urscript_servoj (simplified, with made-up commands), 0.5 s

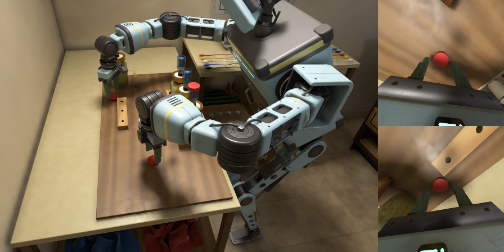R joints 122 26 -99 56 96 -83 61, 666 -244 55, 0 1 -100, 51 86 1, 57. L joints 124 36 -99 97 -88 83 -100, 536 171 55, 0 0 -100, -34 94 0, 57. Torso joints 358. Base. Camera 595 833 735, -20 -74 -64, -97 22 5
right: servoj([2.1339, 0.4539, -1.7318, 0.9813, 1.6806, -1.4546, 1.0592])
right: rq_move(123)
left: servoj([2.1599, 0.6217, -1.7235, 1.6865, -1.5403, 1.4486, -1.7382])
left: rq_move(122)
set_torso([0.358])
set_base([0.000, 0.000, 0.0000])

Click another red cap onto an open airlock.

right: servoj([2.1339, 0.4544, -1.7318, 0.9824, 1.6805, -1.4546, 1.0599])
left: servoj([2.1169, 0.6116, -1.7438, 1.6771, -1.5829, 1.4144, -1.7314])
